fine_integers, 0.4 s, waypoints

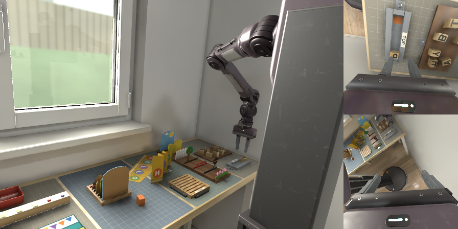R 373 -114 470, 0 54 -84, 93 -31 -19, 110. L 396 468 70, 0 0 -100, -18 98 1, 39. Base. Camera -612 -185 486, 60 76 -23, 79 -60 9
37288,-11399,47000,-21823,-14860,-4363,11000,39609,46784,7040,2838,-31253,-79,3869,0,0,0

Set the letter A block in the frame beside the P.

37313,-11319,47002,-21831,-14859,-4348,11000,37824,61430,6462,8665,-30179,-21,3413,2,6,1
